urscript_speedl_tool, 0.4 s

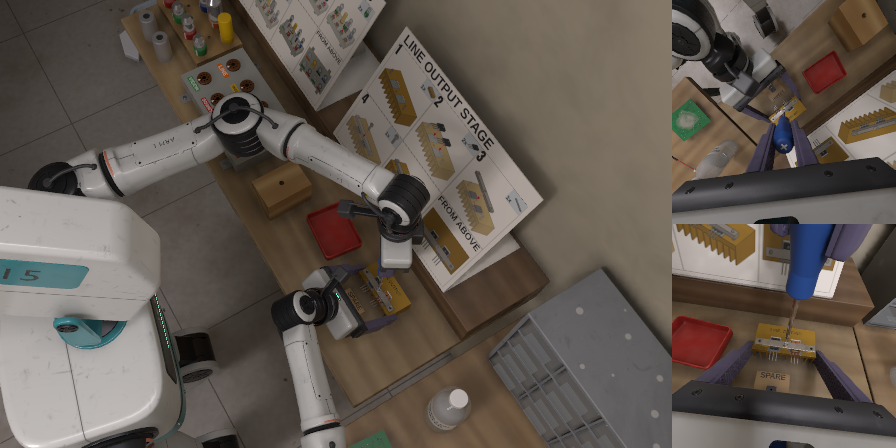R 133 1387 469, 61 71 37, 52 0 -86, 112. L 142 1219 475, 0 100 0, 2 0 100, 27. Base. Camera 1415, 4 91 41, 100 -4 0

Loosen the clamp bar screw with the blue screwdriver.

speedl(in_tool([0.000, 0.000, 0.000, 0.00, 0.00, 0.00]), a=5) # right
rq_move(52) # right
speedl(in_tool([0.000, -0.001, 0.040, 0.00, 0.00, 0.01]), a=5) # left
rq_move(255) # left
set_base([0.000, 0.000, 0.000])
